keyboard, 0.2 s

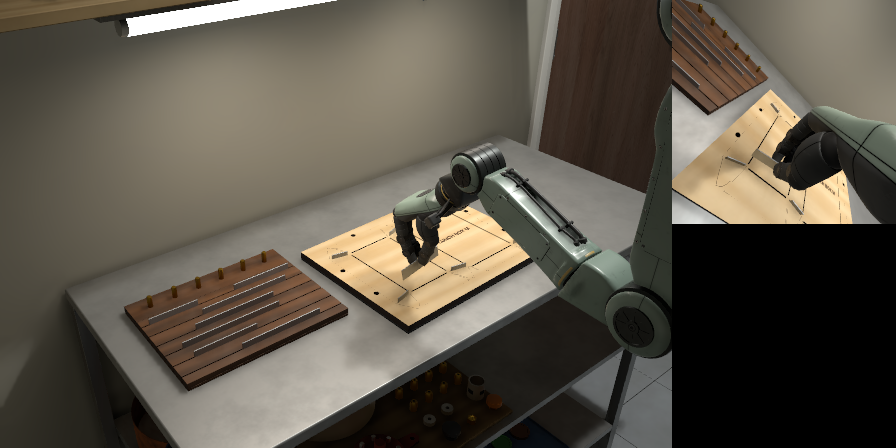R 154 713 1105, 10 99 8, -65 0 76, 0, tips 20 46 148, 30 63 150, 8 63 149, -14 52 67. Camera 798, 0 50 86, 100 1 0

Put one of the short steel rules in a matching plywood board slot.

> d14 f9 w6
